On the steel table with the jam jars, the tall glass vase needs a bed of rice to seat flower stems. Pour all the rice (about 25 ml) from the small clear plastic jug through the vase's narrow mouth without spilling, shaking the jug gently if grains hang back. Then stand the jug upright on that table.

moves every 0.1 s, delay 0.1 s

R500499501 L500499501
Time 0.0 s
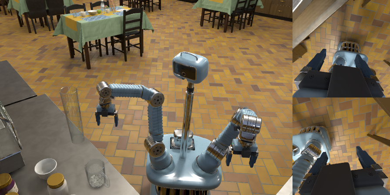C532 R444718523500600500400500507094e512689554 L608711443500600500400500508094e629693508

R500496501 L501496501
R500490501e500491500 L501490501e500491500
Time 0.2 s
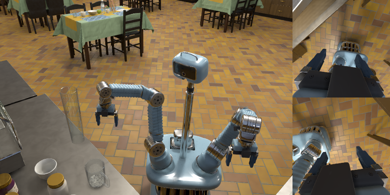C532 R444718524500600500400500507094e511689554 L608711443500600500400500508094e628693508

R501482500e501482500 L500482501e500482500
R501475501e500477500 L500475501e499477499
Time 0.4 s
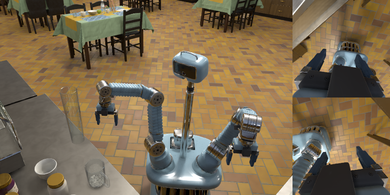C532 R444716523500600500400500507094e511688554 L608708443500600500400500508094e628692508

R501472501e498478500 L500472501e497478498
R500472501e498478500 L501472500e496477499
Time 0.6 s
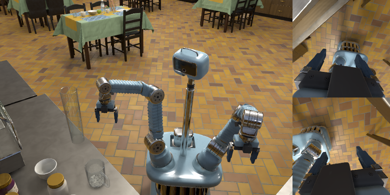C532 R444709524500600500400500507094e511681554 L608701443500600500400500507094e628685508

R500476501e500478500 L500475500e499478500
R500476501e500477500 L500476501e500477500
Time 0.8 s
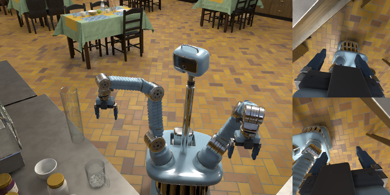C532 R444704523500600500400500507094e511676554 L608696443500600500400500507094e627680507

R501477501e501477500 L501478501e503478500
R500482500e502478500 L501482501e505478502
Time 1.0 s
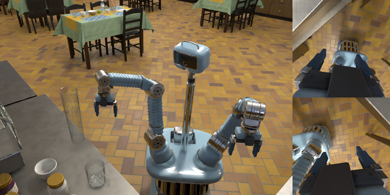C532 R444700524500600500400500507094e511674554 L608693443500600500400500507094e627678507

R500490500e502486500 L501490501e504485502
L500496501
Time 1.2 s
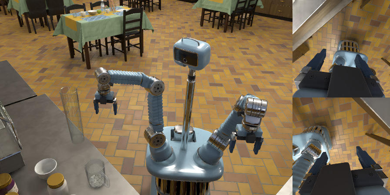C532 R444697523500600500400500507094e511669554 L608690443500600500400500508094e628673508

R501499501
hold
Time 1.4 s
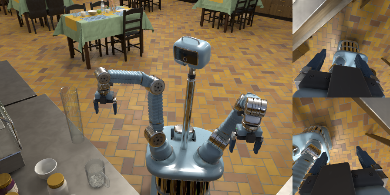C532 R444697523500600500400500507094e512668554 L608690443500600500400500508094e629672508

hold
R500498496496499503500
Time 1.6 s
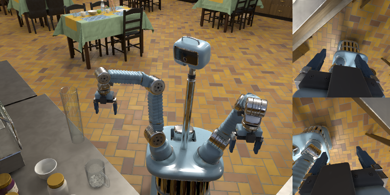C532 R444697523500600500400500507094e512668554 L608690443500600500400500508094e629672508

R499497489493498506500
R499496482490497509500
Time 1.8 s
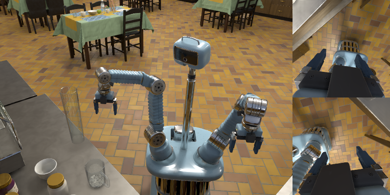C532 R444697521496600495400497506094e513668555 L608690443500600500400500508094e629672508

R499495477488496510500
R500494472485496511500
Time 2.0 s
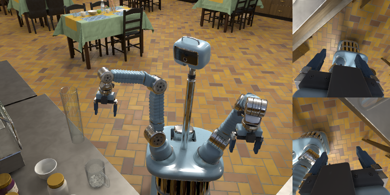C532 R444697518491599489400492504094e515668556 L608690443500600500400500508094e629672508

R501492468483497511500
R503489464482497510500
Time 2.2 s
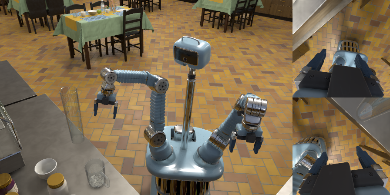C532 R444695510483595475402483503094e519669560 L608690443500600500400500508094e629672508

R504488461482498509500e513503508
R505487458481498508500e512503506
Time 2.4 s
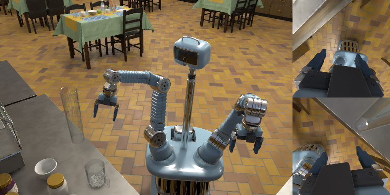C532 R444694504479592466402479503094e520669561 L608690443500600500400500508094e629672508

R506486456480499507500
R507485455480499505500
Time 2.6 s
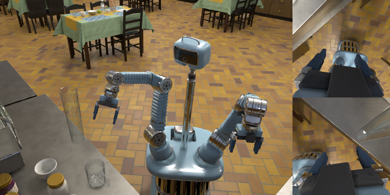C532 R446691492474583451404473506094e523670563 L608690443500600500400500508094e629672508

R507486453480499504500
R507487450479500502500
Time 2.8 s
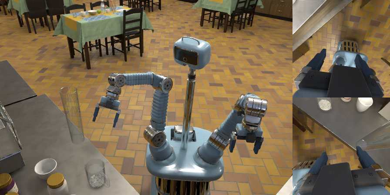C532 R447688482472575440405472509094e523671564 L608690443500600500400500508094e629672508

R508488448479500500500e497500501
R507490446479500498500e492498497
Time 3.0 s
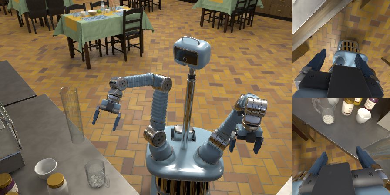C532 R449686474472568433405473513094e523671564 L608690443500600500400500508094e629672508

R506493445480501496500
R505498443481500494500
